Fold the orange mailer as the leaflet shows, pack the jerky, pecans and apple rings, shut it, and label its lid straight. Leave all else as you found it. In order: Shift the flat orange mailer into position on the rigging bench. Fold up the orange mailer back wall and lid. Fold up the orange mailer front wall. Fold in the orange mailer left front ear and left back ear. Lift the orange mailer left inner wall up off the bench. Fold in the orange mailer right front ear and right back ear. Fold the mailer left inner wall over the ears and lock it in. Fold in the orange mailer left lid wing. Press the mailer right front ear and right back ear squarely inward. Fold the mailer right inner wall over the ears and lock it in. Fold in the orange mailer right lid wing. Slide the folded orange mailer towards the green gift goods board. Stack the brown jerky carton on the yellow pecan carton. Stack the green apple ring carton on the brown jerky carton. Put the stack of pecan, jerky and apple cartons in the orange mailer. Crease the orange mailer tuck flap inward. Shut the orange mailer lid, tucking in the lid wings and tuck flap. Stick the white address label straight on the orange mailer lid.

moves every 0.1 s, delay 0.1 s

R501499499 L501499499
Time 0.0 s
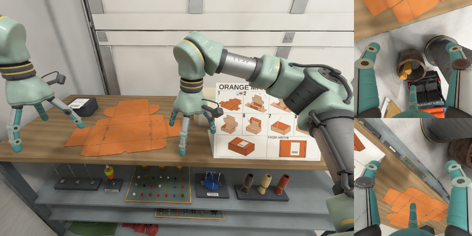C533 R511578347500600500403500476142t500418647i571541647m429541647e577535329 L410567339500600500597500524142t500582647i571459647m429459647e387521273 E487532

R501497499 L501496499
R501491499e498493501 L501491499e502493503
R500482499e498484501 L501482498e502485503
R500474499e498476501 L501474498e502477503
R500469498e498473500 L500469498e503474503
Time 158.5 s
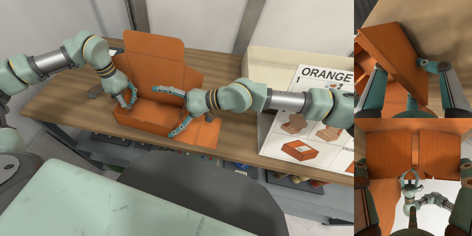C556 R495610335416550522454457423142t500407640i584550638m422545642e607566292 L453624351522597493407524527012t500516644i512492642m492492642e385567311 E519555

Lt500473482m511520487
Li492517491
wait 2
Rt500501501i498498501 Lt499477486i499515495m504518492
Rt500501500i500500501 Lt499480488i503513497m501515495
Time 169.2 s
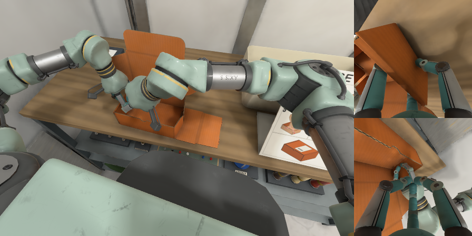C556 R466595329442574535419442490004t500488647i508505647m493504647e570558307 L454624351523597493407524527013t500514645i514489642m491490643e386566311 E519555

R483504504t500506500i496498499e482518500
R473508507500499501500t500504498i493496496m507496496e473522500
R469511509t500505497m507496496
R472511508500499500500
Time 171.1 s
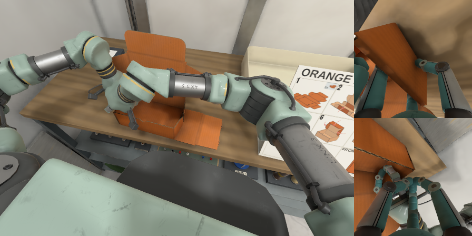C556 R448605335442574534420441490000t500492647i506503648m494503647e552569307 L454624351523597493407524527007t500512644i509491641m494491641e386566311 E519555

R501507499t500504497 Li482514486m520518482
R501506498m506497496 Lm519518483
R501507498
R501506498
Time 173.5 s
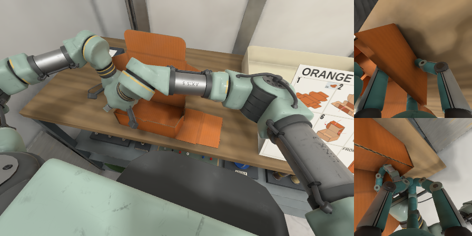C556 R448603335442574534420441490000t500492647i505504646m492502647e552567307 L454624351523597493407524527009t500512645i509490642m494491643e386566311 E519555

Li502503500
hold
Lt500493497m500506499
R501503499
R501507498 Li502503500
R501510498
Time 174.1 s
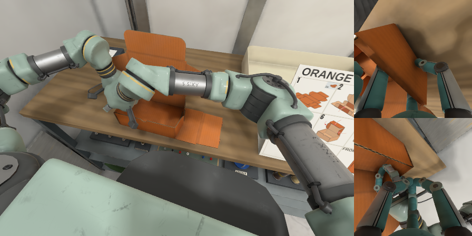C556 R448604335442574534420441490000t500492647i505504646m492503647e552567307 L454624351523597493407524527009t500513646i510490642m493491643e386566311 E519555

R500510498
R500509498
R501508499
R501508498t500508495i493492494m510494493
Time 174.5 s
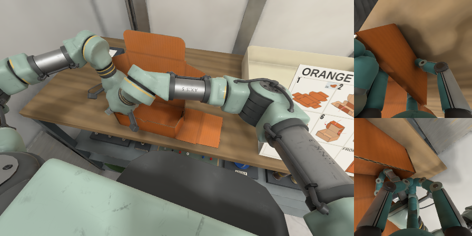C556 R448607335442573535420441489000t500493646i506505646m492503647e552570307 L454624351523597493407524527009t500513646i510490642m493491643e386566311 E519555

R501510498t500517489i480484482m523486481
R501512498t500525481i470478468m532480466
R502513497t500524481i471478467m532480465
R502515497t500522482i472478468m531480466
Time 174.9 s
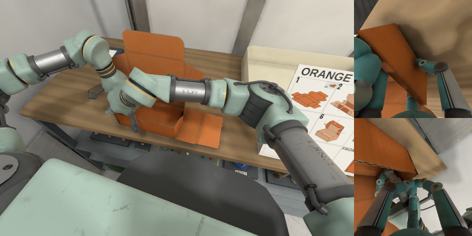C556 R448608335441573535420441489000t500498643i503507644m493504646e552572307 L453624351523597493407524527009t500513646i510490642m494491643e385566311 E519555

R502515497499500499500t500518486i475479473m529482471
R501514497i475478473m529481471
R500513497t500516486i474477470m530480469
Ri474478470m530480469
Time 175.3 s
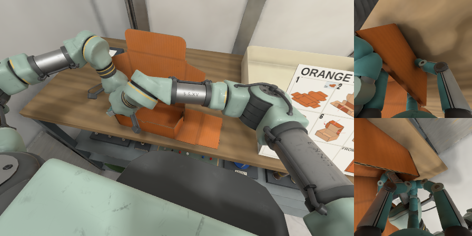C556 R449610335441572536420441488000t500500640i503509644m493506645e553573306 L453624351523597493407524527010t500512645i511490643m493490644e385566311 E519555

Rt500515486i474478471m530481469
Rt500514487i474479472m530481470
hold
Rt500513488m530482471
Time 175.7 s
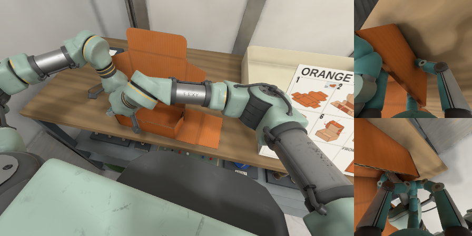C556 R449610335441572536420441488000t500500639i503508642m493505644e553573306 L453624351523597492407524528010t500512645i511490643m493490644e385566311 E519555

Ri474480473m530482471
Ri474480473m529481471
hold
Ri475480474
Ri475479474
hold
Rm529481472
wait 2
Ri475480474
Rm529480472
Ri474480474
Ri474481474m529480471
hold
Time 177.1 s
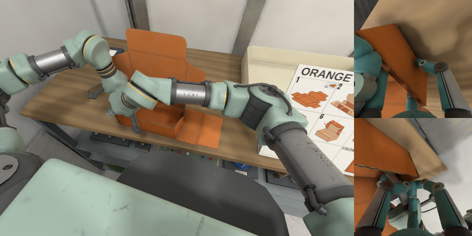C556 R448610335441572536420441488000t500498637i502507642m493503643e553573306 L453624351523597492407524527010t500512645i511490643m493490644e386566311 E519555

Rm529481471
hold
Ri475480474m529481472
hold
Rt500514488
hold
Rm529480471
Ri475479474
hold
Ri476479474
Ri475480474
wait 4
Ri475481475m529480472
Lt500495498i501503500m500504499
Lt500499499i502503501m498502500
Ri475481474m529479471 Lt500503501i503502503m494500502
Lt500504501i503502503m493500503
L501496499t500504501i503502503m493500503
Rm529480472 L501493500t500503501i503502502m494502502
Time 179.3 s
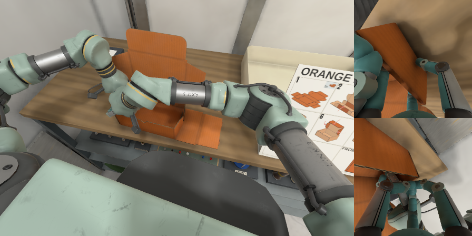C556 R448610335441572536420441488000t500498637i502507641m493503643e552573306 L454624351523597492407524527016t500516646i514490646m488490646e385566312 E519555

Ri475481475 L502490501t500501500m497502500
Rm529481472 L503488502i501502500m500501500
L502485501
R501510497 L501480501i499501499
